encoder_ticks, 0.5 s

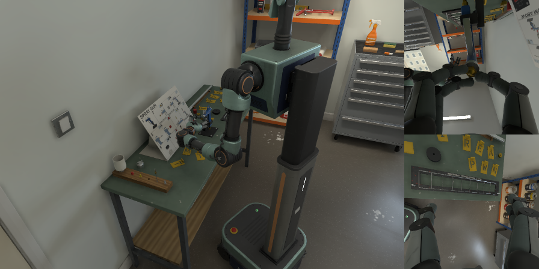R joints 7 41 123 28 -97 73, 509 -390 264, 48 -16 -86, 46 -79 40, 126, tips 0 -75 146, 12 74 147, -12 74 147. L joints -6 8 88 101 -67 161, 470 71 170, 39 -92 0, 90 39 18, 5, tips 0 14 130, 12 -14 131, -12 -3 129. Torso joints 792. Base. Camera -547 962 979, 62 -54 -57, -67 -74 -3
2127,2509,3444,2370,945,2880,126,0,-75,146,12,74,147,-12,74,147,1981,2136,3054,3195,1284,3884,5,0,14,130,12,-14,131,-12,-3,129,792,0,0,2048

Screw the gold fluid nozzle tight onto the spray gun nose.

2126,2510,3444,2370,946,2880,126,0,-75,146,12,74,147,-12,74,147,1971,2130,3059,3189,1287,3171,0,0,11,129,12,-8,128,-12,-4,130,792,0,0,2048
